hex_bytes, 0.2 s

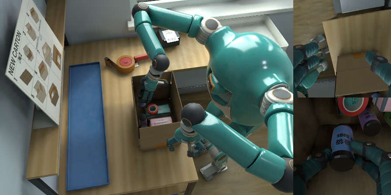R -39 982 715, -36 93 -5, 15 1 -99, 24, tips 0 -22 146, 12 20 147, -12 20 147. L 124 870 389, 0 100 -2, -100 0 5, 72, tips 0 46 146, 12 -44 146, -12 -44 147. Base. Camera 1144, -2 81 58, 100 2 0

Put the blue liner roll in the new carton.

8AF7FEA0B800800800D438008008008008008008008008008008008008008008006CA800800800800800800800800800800800800
